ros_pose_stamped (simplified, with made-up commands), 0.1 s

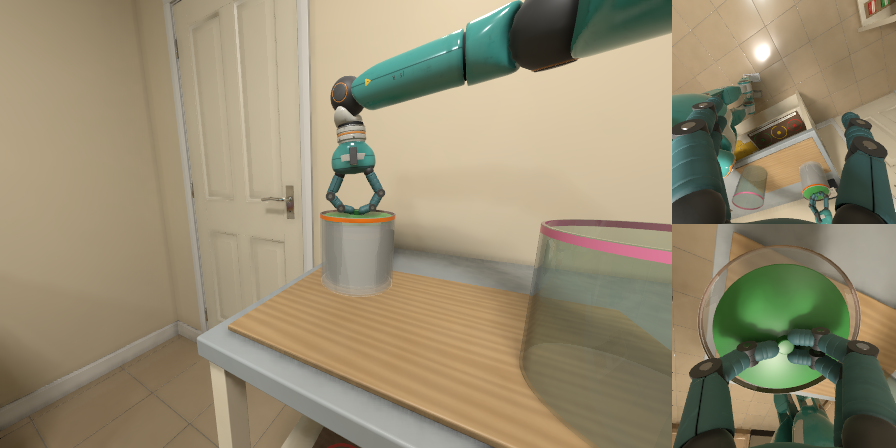R 551 -367 1022, -6 -7 -100, -62 -78 9, 8, tips 0 -14 130, 12 12 132, -12 11 132. L 388 268 1270, 0 0 -100, 100 -8 0, 126, tips 0 75 145, 12 -74 147, -12 -74 147. Base. Head -35 10. Camera 185 -54 1086, 81 -56 -18, -57 -82 0
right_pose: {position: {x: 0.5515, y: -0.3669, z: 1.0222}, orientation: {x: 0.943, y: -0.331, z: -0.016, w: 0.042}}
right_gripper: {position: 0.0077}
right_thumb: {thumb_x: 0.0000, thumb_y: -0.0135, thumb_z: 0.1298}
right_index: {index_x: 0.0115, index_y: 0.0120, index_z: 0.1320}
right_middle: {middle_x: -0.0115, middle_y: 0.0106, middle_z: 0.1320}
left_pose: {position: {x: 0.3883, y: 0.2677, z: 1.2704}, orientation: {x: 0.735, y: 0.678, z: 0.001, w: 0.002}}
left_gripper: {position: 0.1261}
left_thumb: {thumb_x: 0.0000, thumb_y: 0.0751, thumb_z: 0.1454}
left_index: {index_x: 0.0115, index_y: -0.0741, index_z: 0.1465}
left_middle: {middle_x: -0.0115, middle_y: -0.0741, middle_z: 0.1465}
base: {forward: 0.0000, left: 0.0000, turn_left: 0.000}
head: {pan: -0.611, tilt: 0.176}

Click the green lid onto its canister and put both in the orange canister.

right_pose: {position: {x: 0.5535, y: -0.3669, z: 1.0221}, orientation: {x: 0.943, y: -0.331, z: -0.016, w: 0.042}}
right_gripper: {position: 0.0000}
right_thumb: {thumb_x: 0.0000, thumb_y: 0.0035, thumb_z: 0.1168}
right_index: {index_x: 0.0115, index_y: -0.0040, index_z: 0.1201}
right_middle: {middle_x: -0.0115, middle_y: -0.0053, middle_z: 0.1202}
left_pose: {position: {x: 0.3876, y: 0.2681, z: 1.2708}, orientation: {x: 0.735, y: 0.678, z: 0.001, w: 0.002}}
base: {forward: -0.0001, left: -0.0001, turn_left: 0.000}
